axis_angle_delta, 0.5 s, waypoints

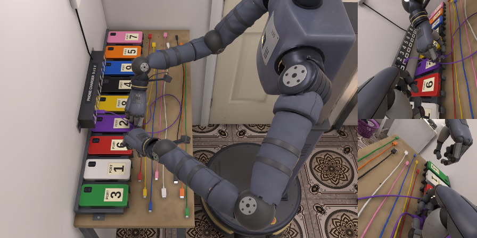R 537 47 37, 8 12 -99, 6 99 12, 8, tips 18 30 107, 18 64 108, 6 44 75, -10 40 66, -21 39 59. L 535 206 113, 36 -3 -93, -52 82 -23, 1, tips 17 -35 106, 18 -59 108, 6 -43 74, -10 -40 66, -21 -39 59. Base. Camera 368 805 1144, 2 -58 -82, -100 -3 0

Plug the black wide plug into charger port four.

right position: -3.8 -6.1 5.0; rotation: -0.04 0.11 -0.99 9.0; gripper: 0.9; thumb: 0.0 0.0 0.0; index: 0.0 -0.1 0.0; middle: 0.0 0.0 0.0; ring: 0.0 0.0 0.0; little: 0.0 0.1 0.0
left position: -6.1 1.8 -1.0; rotation: -0.02 0.27 0.96 20.6; gripper: 0.1; thumb: 0.0 0.0 0.0; index: 0.0 0.0 0.0; middle: 0.1 0.0 0.0; ring: 0.0 0.0 0.0; little: 0.0 0.0 0.0
base: 0.0 0.0 0.0
